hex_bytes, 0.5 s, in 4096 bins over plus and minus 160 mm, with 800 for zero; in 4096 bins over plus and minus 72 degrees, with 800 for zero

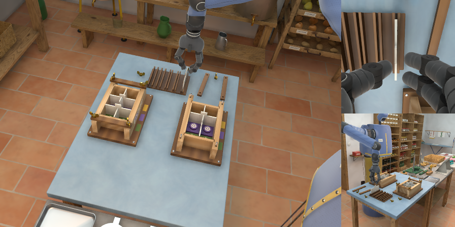R 170 995 1173, 0 100 -1, 97 -1 -25, 15, tips 0 -20 177, 15 18 178, -15 17 178. Base. Camera 1108, 7 75 66, 100 -9 0

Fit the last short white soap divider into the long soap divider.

8487E480E8078027C3E74800800800800800800800800800800800800
